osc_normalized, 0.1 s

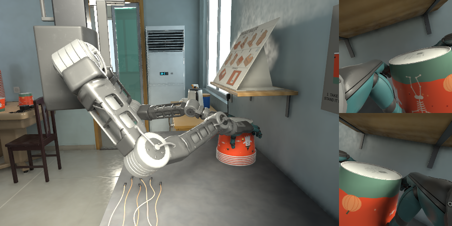R 672 -78 116, 41 38 -83, 90 0 45, 96, tips 15 -11 122, 20 100 125, 4 106 125, -13 107 122. L 673 68 111, 40 -37 -84, -90 2 -44, 96, tips 15 12 122, 21 -100 126, 4 -106 125, -13 -107 122. Base. Camera 161 -947 453, 20 96 -21, 98 -21 -2

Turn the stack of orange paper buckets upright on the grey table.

[0.000, 0.000, 0.000, 0.000, 0.000, 0.000, -0.77, 0.000, 0.000, 0.000, 0.000, 0.000, 0.000, 0.000, 0.000, 0.000, 0.000, 0.000, 0.000, 0.000, 0.000, 0.000, 0.000, 0.000, 0.000, -0.76, 0.000, 0.000, 0.000, 0.003, 0.006, 0.004, 0.000, 0.000, 0.000, 0.000, 0.000, 0.000, -0.004, 0.006, 0.017]
